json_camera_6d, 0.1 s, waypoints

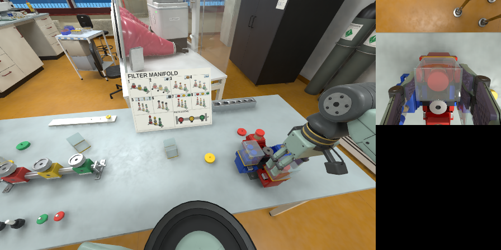R 306 129 423, 0 70 72, -99 11 -10, 64. Base. Head 11 46. Camera 547, 0 -70 -72
{"arm": {"position": [0.306, 0.129, 0.423], "rotation": [0.145, 0.709, -0.690, -0.989, 0.107, -0.098], "gripper": 0.064}, "base": [0.000, 0.000, 0.000], "head": [0.201, 0.801]}

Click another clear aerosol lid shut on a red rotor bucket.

{"arm": {"position": [0.305, 0.127, 0.421], "rotation": [0.145, 0.711, -0.688, -0.989, 0.102, -0.103], "gripper": 0.055}, "base": [0.000, 0.000, 0.000], "head": [0.187, 0.801]}
